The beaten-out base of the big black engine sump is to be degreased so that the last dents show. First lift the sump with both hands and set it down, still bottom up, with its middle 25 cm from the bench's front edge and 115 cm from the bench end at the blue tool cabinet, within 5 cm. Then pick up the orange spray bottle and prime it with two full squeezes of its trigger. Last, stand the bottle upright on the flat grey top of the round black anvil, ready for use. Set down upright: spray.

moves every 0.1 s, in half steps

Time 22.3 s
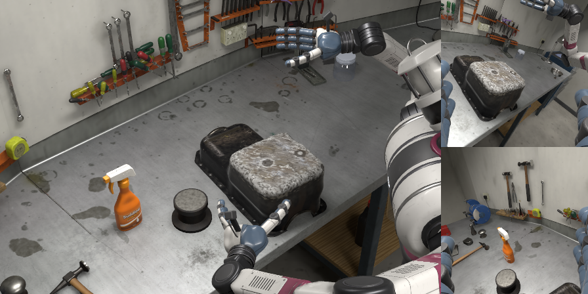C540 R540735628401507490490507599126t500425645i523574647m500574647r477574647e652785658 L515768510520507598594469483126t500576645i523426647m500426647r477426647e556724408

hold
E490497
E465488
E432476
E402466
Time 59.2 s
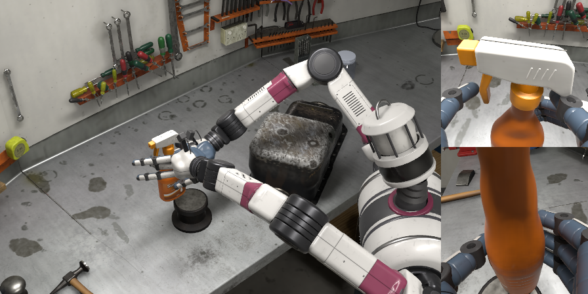C540 R459818592426541446441500581044t500469645i523530646m500531647r477532646e570755637 L457791588437527572575500566076t500547645i523397629m500454647r477397629e537752483

Lt500496500m500504500
Lt500489500m500512500
Lt500489500m500512500
Lt500489500m500502500
Lt500489500m500497500
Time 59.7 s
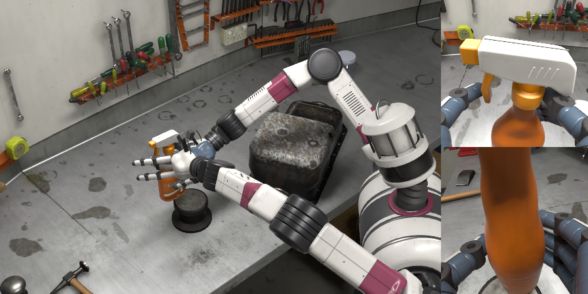C540 R459818592426541446441500581044t500469644i523530646m500531647r477532646e570755637 L457791588436527572575500566060t500537645i523397629m500460647r477397629e537752483

Lt500496499i500501500m500509498
Lt500486497i500503503m500532493r500505504
Lt500476492i500506505m500548483r500506505
Lt500470490i500506505m500548480r500506505
Lt500465487i500506505m500541481r500506505
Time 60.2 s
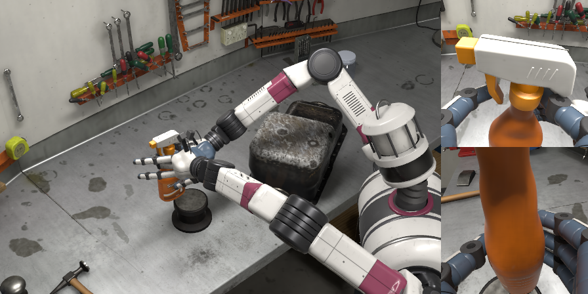C540 R459818591426540446441500581044t500469644i523529646m500531647r477532646e570755637 L457791588437527573575499566043t500533644i523403634m500473645r477403634e537752483

Lt500465487i500506505r500506505
Li500507505r500507505
Lt500467488i500507505m500541481r500507504
Lm500542480r500506504
Lt500483496i500499500m500523493r500500501
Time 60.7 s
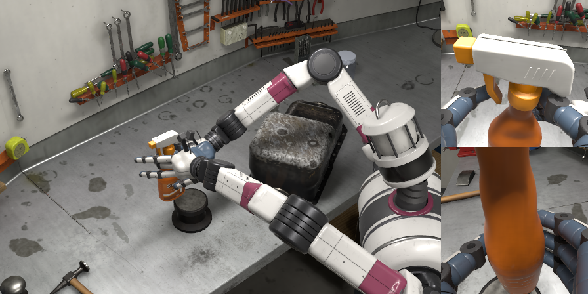C540 R459818591426540446441500581044t500469644i523529646m500531647r477532646e570755637 L457791588437527573575499566042t500532644i523411640m500472646r477412640e537752483

Lt500501500i500497498m500501500r500496498
Lt500502500m500499500
Lt500502500m500498500
Lt500500499m500502499
Lt500504500i500496497m500499500r500496497
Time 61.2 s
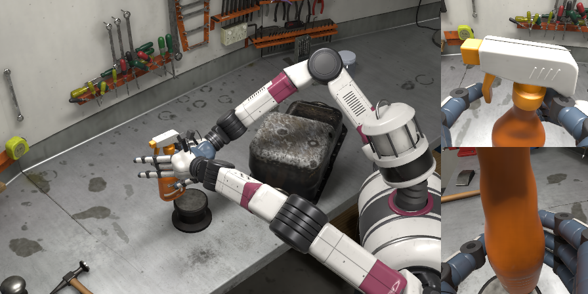C540 R459818592426541446441500581044t500469644i523529646m500531647r477532646e570755638 L457791588436527572575500566059t500539645i523409638m500462647r477408638e537752483

Lt500512500i500493494m500492500
Lt500513500i500492494m500490500r500496497
Lt500513500i500493494m500492500r500496497
Li500493494m500497500r500496497
Lt500490500i500493494m500510500r500493494
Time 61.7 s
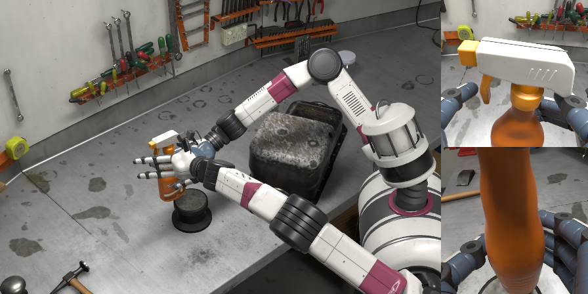C540 R459818592426541446441500581044t500469644i523529646m500531647r477532646e570755637 L457791588436527572575500566082t500552645i523403634m500453647r477403634e537752483

Lt500486500i500494495m500512500
Lt500487500m500512500
Lt500492500m500499500
Lt500489500r500498498
Lt500489500
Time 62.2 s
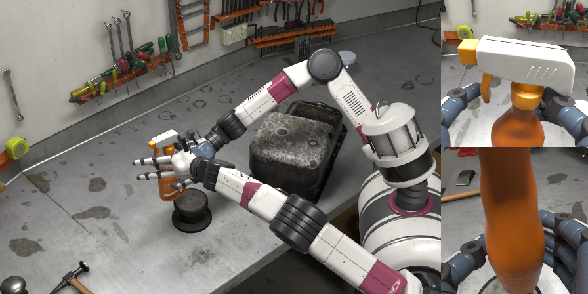C540 R459818592426541446441500581044t500469644i523530646m500531647r477532646e570755637 L457791588436527572575500566061t500536645i523398629m500458647r477399631e537752483

Lt500499500m500502500
Lt500492498i500502501m500523496r500501500
L500498500t500480494i500504504m500541488r500503502
Lt500470489i500506505m500550480r500505504
Lt500470489i500506505m500540484r500505504
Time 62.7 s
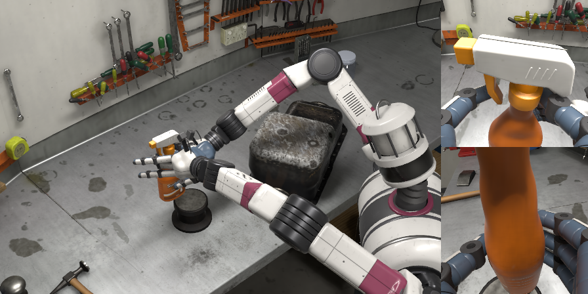C540 R459818591426540446441500581044t500469644i523529646m500531647r477532646e570755637 L457791588437527573575499566043t500533644i523401632m500472645r477406636e537752483

Lt500464487i500506505m500539483r500504503
Lt500465487i500506505
Li500507505m500540482r500502501
Lt500469488i500504503m500542481r500502501
Lt500476492m500534487r500501500
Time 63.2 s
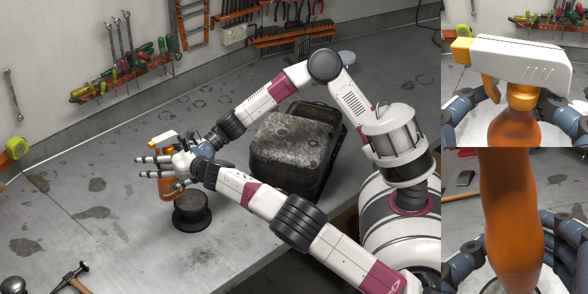C540 R459818591426540446441500581044t500469644i523529646m500531647r477532646e570755637 L457791589437527573575498566042t500530644i523410639m500470646r477411640e537752483

L498496497497500502500t500492498i500498499m500512497r500499500
Lt500501500i500498498m500499500
Lt500502500m500498500
L500498497t500501500m500500499
Lt500500499m500503499
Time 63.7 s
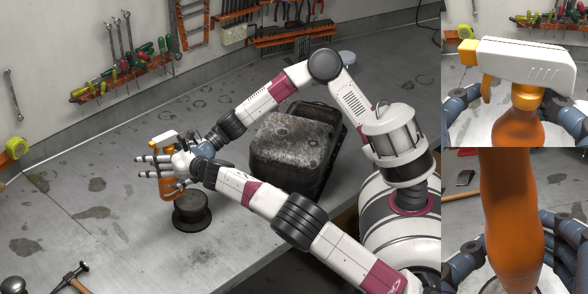C540 R459818592426541446441500581044t500469644i523529646m500531647r477532646e570755637 L457791588436528572575500566058t500537644i523412641m500461646r477410639e538752484

Lt500509500i500495497m500496500r500494495
Lt500513500i500489492m500492500r500492494
Lt500514500i500490493m500491500r500491493
Lt500511500i500494496m500495500r500493494
Lt500508500i500493494m500499500r500495496
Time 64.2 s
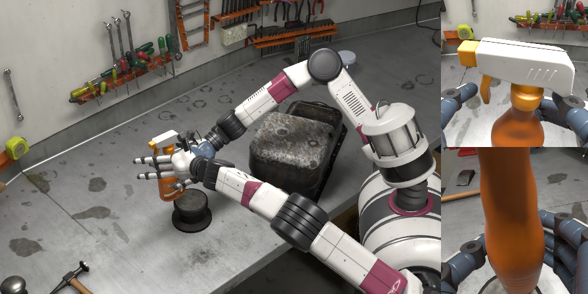C540 R459818592426541446441500581044t500469644i523529646m500531647r477532646e570755637 L457790588437528572575500566081t500551645i523404635m500453646r477400632e538752483

Lt500500501i500496496
L502500499t500496500r500498498
L509496491t500495500i500496496
L516492481i500496497
L531484464
